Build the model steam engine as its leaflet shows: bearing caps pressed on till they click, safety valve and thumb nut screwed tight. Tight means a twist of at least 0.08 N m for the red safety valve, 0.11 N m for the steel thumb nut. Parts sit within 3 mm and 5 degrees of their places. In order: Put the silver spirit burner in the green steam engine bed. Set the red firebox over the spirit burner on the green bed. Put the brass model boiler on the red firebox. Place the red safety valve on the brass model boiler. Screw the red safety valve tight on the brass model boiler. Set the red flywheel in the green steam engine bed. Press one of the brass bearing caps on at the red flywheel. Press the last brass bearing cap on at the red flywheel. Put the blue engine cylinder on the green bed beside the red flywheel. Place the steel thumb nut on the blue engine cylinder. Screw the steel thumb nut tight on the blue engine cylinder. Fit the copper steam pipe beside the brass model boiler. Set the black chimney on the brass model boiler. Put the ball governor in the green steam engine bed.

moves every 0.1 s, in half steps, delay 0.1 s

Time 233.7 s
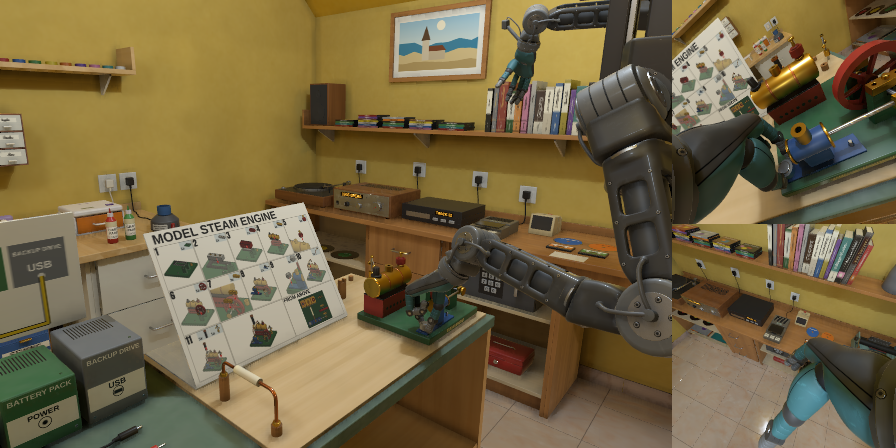C513 R630480636451587498559535573096t515488623i521606624m504606625r487607622e720434576 L546607487501600501585499447003t501467624i528442625m507455570r490458562e605561391

Lt500503500i501496500
Lt506507500i495493500
Lt512508500i489492500
Lt514507500i487494500
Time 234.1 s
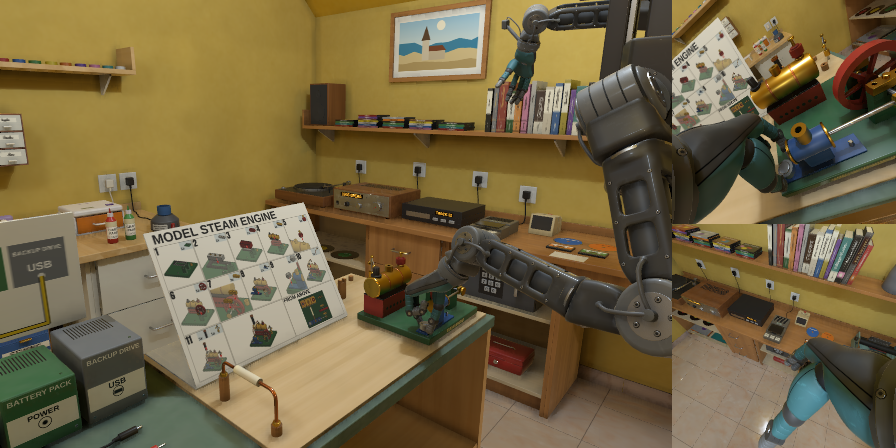C513 R630480636451587498559535573096t515488623i521606624m504606625r487607622e720434576 L546607487501600501585499447012t505472625i525436625m507455570r490458562e605561391

Lt510501499i491500499
Lt506493498i496508498
Lt503486497i500514497
Lt501484497i501515497
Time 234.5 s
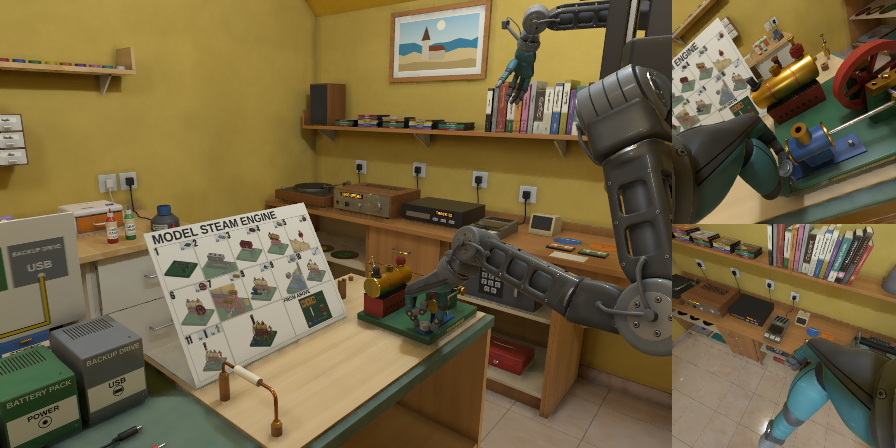C513 R630480636451587498559535573096t515488623i521606624m504606625r487607622e720434576 L546607487501600501585499447011t515473624i516437625m507455570r490458562e605561391

Lt498486497i502514496
Lt498486497
Lt498485496i504514495
Lt498484496
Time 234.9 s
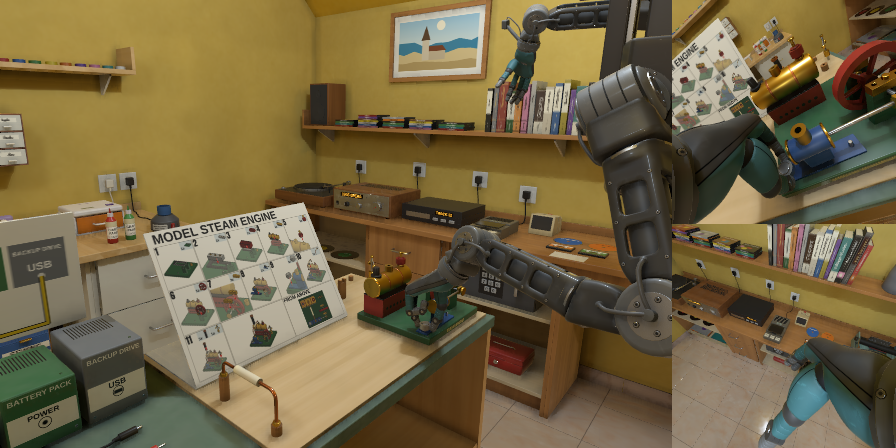C513 R630480636451587498559535573096t515488623i521606624m504606625r487607622e720434576 L546607487501600501585499447010t513472624i517438625m507455570r490458562e605561391

Lt497483496i504514495
Lt498482497i503515496
Lt500482497
Li500515496
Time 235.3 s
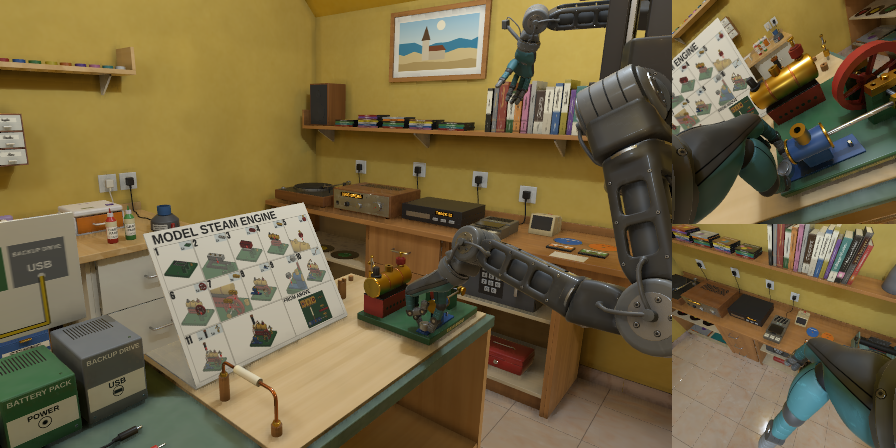C513 R630480636451587498559535573096t515488623i521606624m504606625r487607622e720434576 L546607487501600501585499447005t505469624i525441625m507455570r490458562e605561391

Lt504483497i498514495
Lt496498500i503500500
Lt495501500i505498500
Lt497503500i503496500
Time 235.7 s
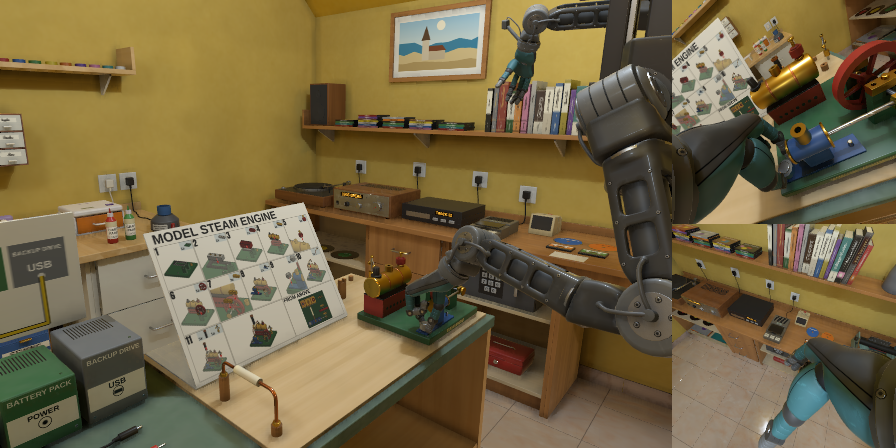C513 R630480636451587498559535573096t515488623i521606624m504606625r487607622e720434576 L546607487501600501585499447003t500467624i529442625m507455570r490458562e605561391

Lt503506500i498494500
Lt510508500i491492500
Lt514507500i486493500
Lt512503500i488497500
